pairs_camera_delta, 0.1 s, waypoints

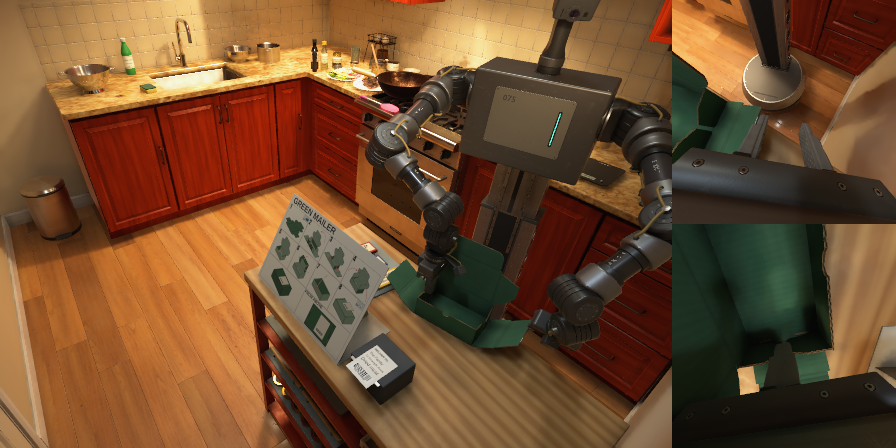R 278 194 1225, -3 82 58, -64 43 -64, 0. L 545 285 1077, 16 32 94, 83 47 -30, 44. Base. Camera 924, 3 -81 -58

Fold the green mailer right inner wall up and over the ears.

R: position x=+0 y=+5 z=+5 rotation rx=+0.4 ry=+0.4 rz=-0.3 | L: position x=-32 y=-37 z=+12 rotation rx=+6.8 ry=-10.1 rz=+2.6 | base forward=+0 left=+0 turn_left=+0.0
